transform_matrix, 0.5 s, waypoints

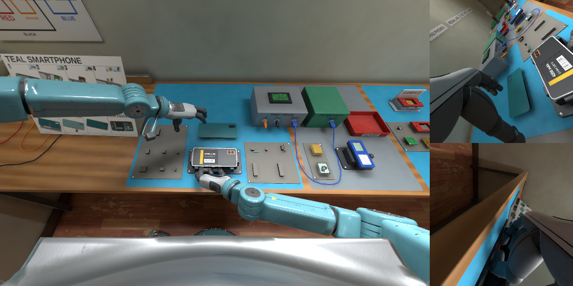R 388 20 8, 84 6 -54, -5 100 3, 4, tips 17 33 105, 19 61 107, 6 44 72. L 520 90 102, 23 -7 -97, -32 94 -14, 88, tips 15 5 125, 21 -98 126, 4 -98 125. Base. Head 0 58. Camera 137 0 587, 53 0 -85, 0 -100 0
right matrix: -0.544 -0.054 0.837 0.388 -0.005 0.998 0.061 0.020 -0.839 0.029 -0.543 0.008; gripper: 0.004; thumb: 0.017 0.033 0.105; index: 0.019 0.061 0.107; middle: 0.006 0.044 0.072
left matrix: -0.919 -0.321 0.229 0.520 -0.345 0.936 -0.071 0.090 -0.192 -0.144 -0.971 0.102; gripper: 0.088; thumb: 0.015 0.005 0.125; index: 0.021 -0.098 0.126; middle: 0.004 -0.098 0.125
base: 0.000 0.000 0.000
head: 0.001 1.013

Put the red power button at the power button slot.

right matrix: -0.543 -0.054 0.838 0.386 -0.004 0.998 0.061 0.015 -0.840 0.030 -0.542 0.008; gripper: 0.000; thumb: 0.018 0.035 0.105; index: 0.019 0.058 0.106; middle: 0.006 0.044 0.066
left matrix: -0.919 -0.321 0.229 0.520 -0.345 0.936 -0.071 0.090 -0.191 -0.144 -0.971 0.102; gripper: 0.087
head: 0.002 1.010
